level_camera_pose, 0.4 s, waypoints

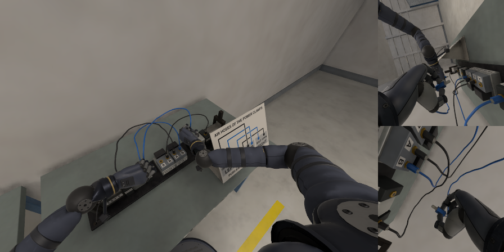R 8 522 499, 25 16 95, -97 1 25, 2, tips 19 34 106, 18 58 107, 6 45 63, -10 43 56, -22 42 51. L -170 508 285, 12 43 89, -99 11 8, 3, tips 18 -33 106, 19 -58 107, 7 -46 63, -10 -43 56, -22 -42 51. Base. Camera 745, 0 71 70, 100 0 0
R502630375525516595403501525002t500500500i500500500m500500500r500500500l500500500 L458627321512543589401511508003t500500500i500500500m500500500r500500500l500500500 B500500500

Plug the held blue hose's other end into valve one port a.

R505643383524512596403496524000t501516490i503487493l501500500 L462644349475514596404507473000t502484490i503514492m500501501l501501501
